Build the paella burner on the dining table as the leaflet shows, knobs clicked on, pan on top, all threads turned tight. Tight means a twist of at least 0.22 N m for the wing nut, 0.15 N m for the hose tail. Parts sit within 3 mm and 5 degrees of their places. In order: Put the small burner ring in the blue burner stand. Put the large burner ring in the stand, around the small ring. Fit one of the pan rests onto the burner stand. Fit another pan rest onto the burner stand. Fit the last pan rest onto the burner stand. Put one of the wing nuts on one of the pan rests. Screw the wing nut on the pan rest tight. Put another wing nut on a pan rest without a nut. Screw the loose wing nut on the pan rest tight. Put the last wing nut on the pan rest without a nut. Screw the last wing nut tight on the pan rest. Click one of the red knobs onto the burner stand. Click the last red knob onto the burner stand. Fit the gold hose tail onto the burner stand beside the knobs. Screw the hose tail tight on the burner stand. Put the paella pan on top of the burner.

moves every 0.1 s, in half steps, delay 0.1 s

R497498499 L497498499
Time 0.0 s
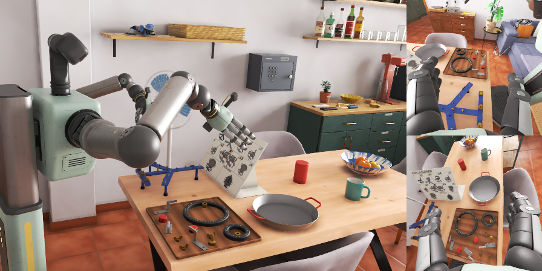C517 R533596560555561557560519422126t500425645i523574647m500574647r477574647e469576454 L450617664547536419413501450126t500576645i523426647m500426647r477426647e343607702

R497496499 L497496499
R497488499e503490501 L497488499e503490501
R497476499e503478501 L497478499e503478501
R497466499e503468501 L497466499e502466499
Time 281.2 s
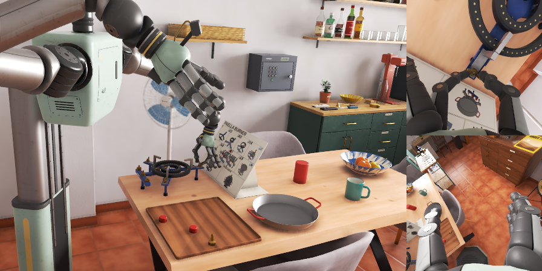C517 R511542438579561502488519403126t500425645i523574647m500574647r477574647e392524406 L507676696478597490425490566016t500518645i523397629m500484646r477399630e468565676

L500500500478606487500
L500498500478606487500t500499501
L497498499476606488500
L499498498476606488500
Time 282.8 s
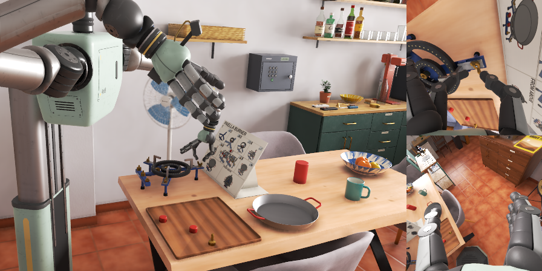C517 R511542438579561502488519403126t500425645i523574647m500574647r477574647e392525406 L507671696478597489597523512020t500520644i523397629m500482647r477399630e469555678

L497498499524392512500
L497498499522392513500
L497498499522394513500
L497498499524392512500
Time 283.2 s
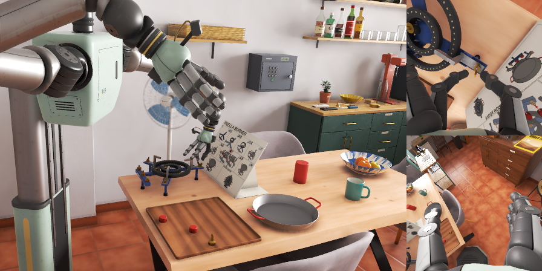C517 R511542438579561502488519403126t500425645i523574647m500574647r477574647e392525406 L507671696478597489554521582021t500520645i523397629m500481647r477399630e468558678

L498498501523394510500
L498500501524392512500
L497500499522394513500t500499500m500502500
L499498498523394510500t500498500m500504499r500499499
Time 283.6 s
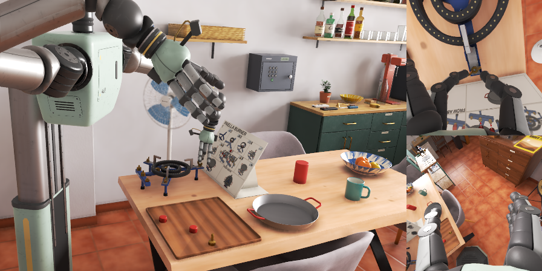C517 R511541438579561502488519403126t500425645i523574647m500574647r477574647e392525406 L507672696478597489466503594021t500520645i523397629m500482647r477399630e467562678

L497498499524394512500t500489496i500504503m500517493r500501501
L497498499522394513500t500498500i500501500m500501500r500499499
L497498499522392513500t500494498i500501501m500508497r500499499
L497498499524394512500t500503502i500498498m500493503r500498498e501500497
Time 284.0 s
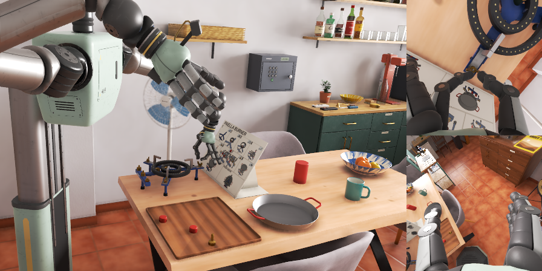C517 R511542438579561502488519403126t500425645i523574647m500574647r477574647e392525406 L507672696478597489414486549007t500515643i523400630m500490644r477399631e466564677

L496502500523402510500i500498499r500497497
L497514499510454505500
L497530499497514497500
L499522498486562492500
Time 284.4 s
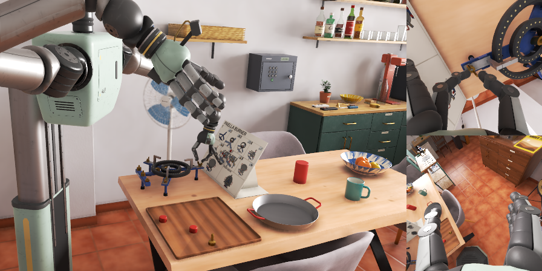C517 R511541438579561502488519403126t500425645i523574647m500574647r477574647e392525406 L507674696478597489403478501014t500517645i523397629m500485646r477400631e467565677

L497508499479594489500
L500500500476606488500
L498498501478608487500
L497498499478606487500m500499501
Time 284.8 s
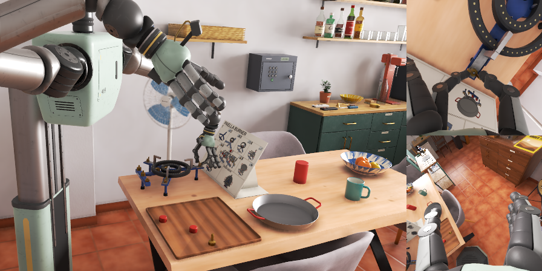C517 R511542438579561502488519403126t500425645i523574647m500574647r477574647e392525406 L507676696478597490432492573016t500518645i523397629m500484646r477400631e468565675

L498498501476608488500
L500498500476608488500e510484498
L499498498476608488500
L499498498476606488500
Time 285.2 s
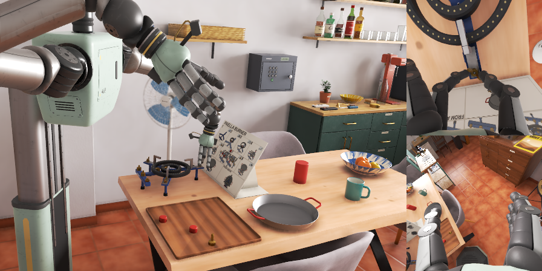C517 R511542438579561502488519403126t500425645i523574647m500574647r477574647e392525406 L507676696478597489496510599017t500518645i523397629m500483647r477400631e469563676

L499500498476606488500m500501499
L499500498478608487500
L499498498478606487500t500499499
L497498499476606488500
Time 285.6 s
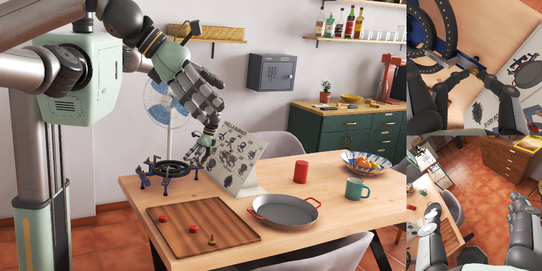C517 R511542438579561502488519403126t500425645i523574647m500574647r477574647e392525406 L507676696478597490576524561017t500518645i523397629m500483647r477400631e470559676

L497498499479600489500m500501500
L499498498486564492500
L497498499495522498500
hold
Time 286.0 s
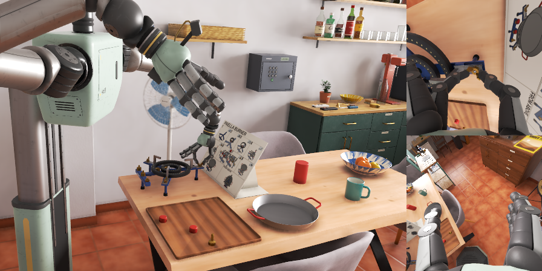C517 R511542438579561502488519403126t500425645i523574647m500574647r477574647e392525406 L507676696478597489596524516017t500518645i523397629m500483647r477400631e471558676

Lt500499500
L497498499499508498500t500498500
L497498499489544494500m500502500e497502499
L497494499484574491500t500501501m500499500
L497480499492544495500t500502500e494494507
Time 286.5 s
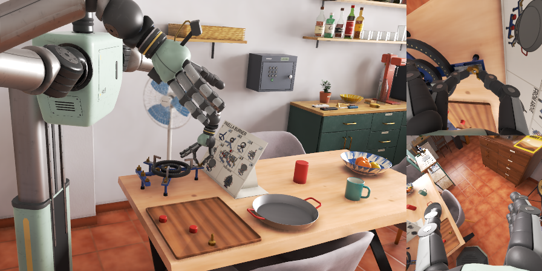C517 R511542438579561502488519403126t500425645i523574647m500574647r477574647e392524406 L507676696478597489597521493016t500518645i523397629m500484647r477400631e471557676

L498466501503488501500m500498500e489490511
L496474500514438508500
L497488499521406511500t500501500
L497498499522394513500
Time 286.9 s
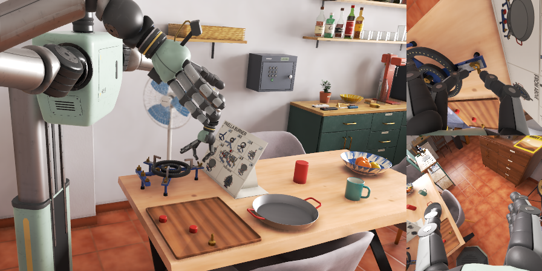C517 R511541438579561502488519403126t500425645i523574647m500574647r477574647e392524406 L507672696478597490597522502019t500519645i523397629m500482647r477400631e469556678

L500500500521394511500
L500500500524392512500
L496498500524394512500
L497498499524392512500
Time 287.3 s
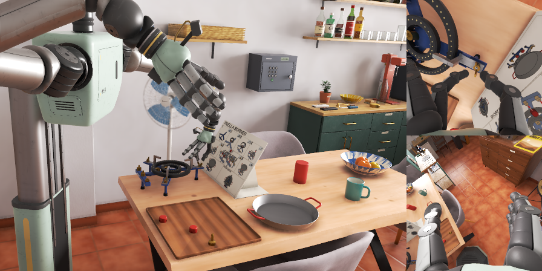C517 R511542438579561502488519403126t500425645i523574647m500574647r477574647e392524406 L507672696478597489563523575020t500520645i523397629m500482647r477400631e468559678

L496498500524394512500
L497498499524392512500
L498498501523394510500t500498500m500502500r500498498
L499498498521394511500t500497499m500505498
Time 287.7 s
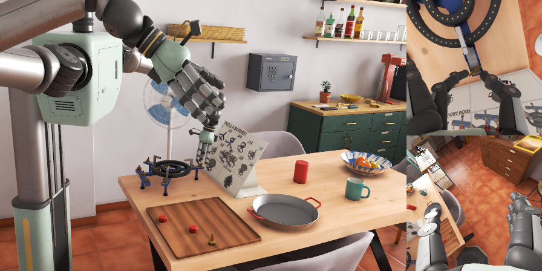C517 R511541438579561502488519403126t500425645i523574647m500574647r477574647e392524406 L507672696478597490486507599020t500520645i523397629m500482647r477400631e467562678

L497498499522392513500t500492497i500503502m500513495r500501500e504506494
L497498499524392512500t500498499i500501500m500503499r500497497
L499498498524396512500t500501501i500499499m500497502
L496498500522396513500r500496496e504506494
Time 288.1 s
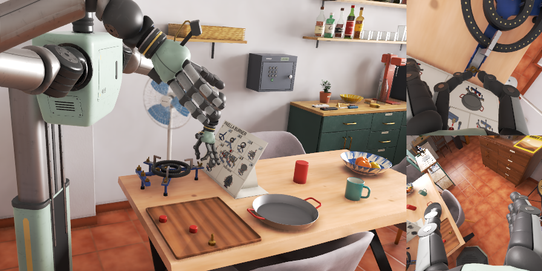C517 R511542438579561502488519403126t500425645i523574647m500574647r477574647e392525406 L507672696478597490414486549008t500515643i523399630m500489644r477402633e466564677

L497502499521402509500r500496496
L497516499510452505500
L497530499497514499500m500499500r500496496
L499522498486564492500
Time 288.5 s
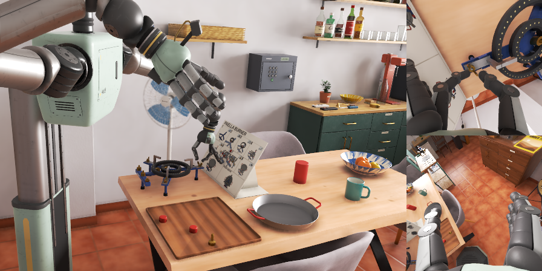C517 R511541438579561502488519403126t500425645i523574647m500574647r477574647e392525406 L507674696478597489403478501015t500518645i523397629m500485647r477402633e468567675

L497506499481592488500
L498498501478604487500r500494494
L498498501476606488500
L500500500476608488500r500496496e513484495
